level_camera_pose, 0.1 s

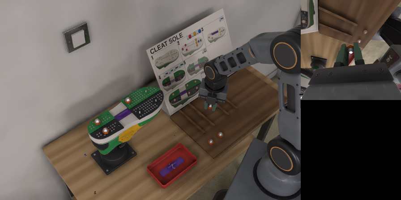R 213 962 781, 0 100 1, 95 0 -30, 18. Camera 1118, -1 77 64, 100 1 0
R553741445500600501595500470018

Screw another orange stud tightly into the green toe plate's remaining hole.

R542730446500600501599500489000
